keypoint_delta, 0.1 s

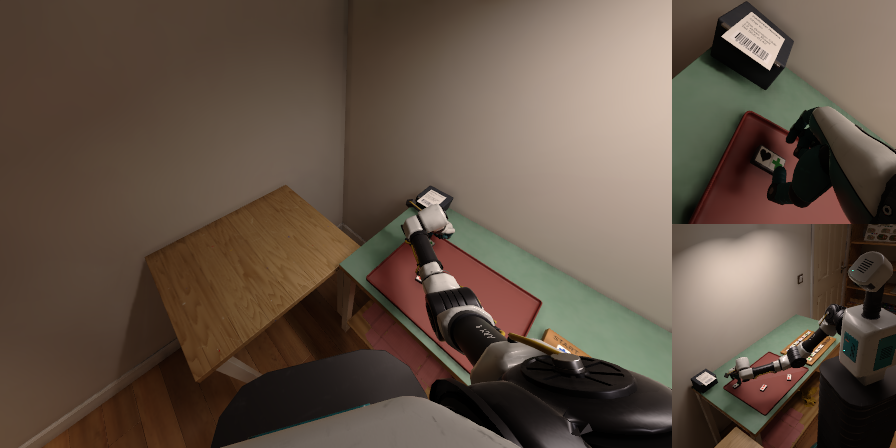R 375 702 542, 0 100 0, 82 0 58, 21, tips 17 22 106, 17 72 108, 6 43 74, -10 40 66, -21 39 60. Base. Camera 744, 0 75 66, 100 0 0

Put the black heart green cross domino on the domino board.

R498504501504500502497500497t499501500i500500500m500500500r500500500l500500500 B500500500
